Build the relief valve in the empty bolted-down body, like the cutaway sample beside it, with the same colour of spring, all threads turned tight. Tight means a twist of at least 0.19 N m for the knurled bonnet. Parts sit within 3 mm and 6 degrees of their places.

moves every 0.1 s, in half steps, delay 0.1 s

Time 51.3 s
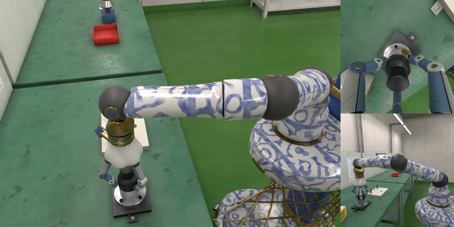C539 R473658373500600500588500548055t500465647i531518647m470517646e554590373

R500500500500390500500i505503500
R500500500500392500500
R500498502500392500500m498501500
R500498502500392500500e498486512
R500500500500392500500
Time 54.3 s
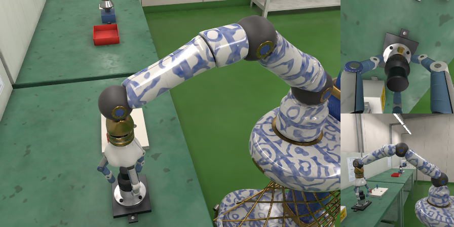C539 R473658374500600500599500510069t500457647i537521647m463521646e545573401

R500498500
hold
Rt500503500i497499500m502499500
Rt500505500i495498500m504498500
Rt500505500i495497500
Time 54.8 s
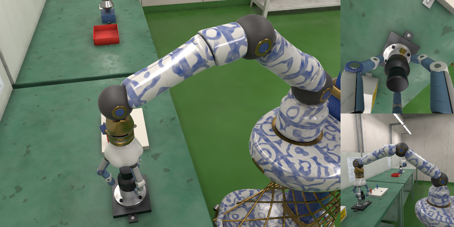C539 R473658374500600500599500515067t500459647i536521647m464521646e545573402

Rt500505500i495497500m504498500
Rt500506500i495497500m504498500
Rt500505500i495497500m504498500
Rt500505500i495497500m504498500
Rt500501500i500499500m504498500
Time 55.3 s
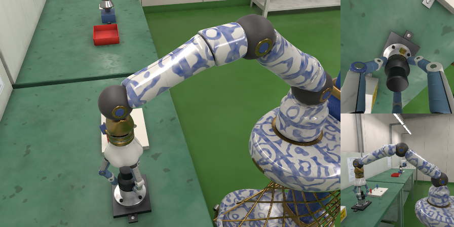C539 R473658374500600500599500515051t500467647i529517647m471517647e545573402

Rm504497500
Rt500505498i494496498m504497499
Rt500512496i485492495m511494496
Rt500517494i479488491m518490492
R500500500500506500500t500517494i479487491m518489492
R500500500500544500500
R500498500500584502500e510502479
R500498500500604502500
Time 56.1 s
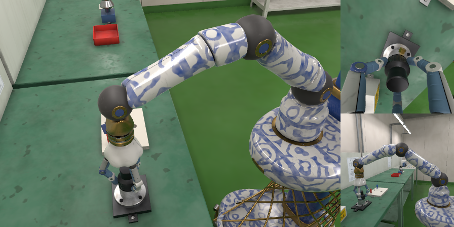C539 R473658374500600500600500502048t500468646i527516647m473516646e545573401

R500498500500610500500
R500498500500608500500
R500498500500608500500
R500498500500608500500e508506475
R500498500500608500500
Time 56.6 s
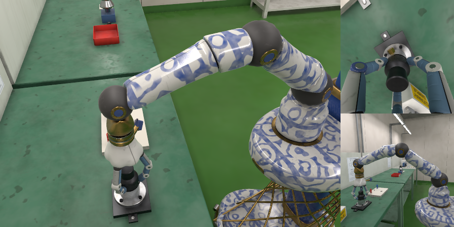C539 R473659373500600500558500418048t500468646i528516647m473516646e548574396

R500498500500610500500
R500498500500610500500
R500498500500610500500
R500498500500608502500e510510475
R500498500500608500500
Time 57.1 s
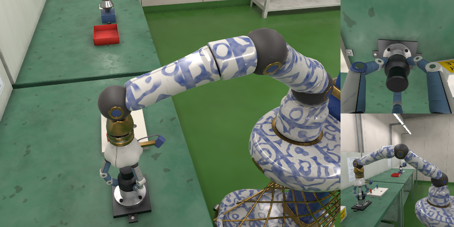C539 R473659374500600500463500407048t500468646i528516647m473516646e549576390

R500498500500608500500
R500498500500608500500
R502498500502610500500
R500498500500610500500e506516477
R500498500500610500500
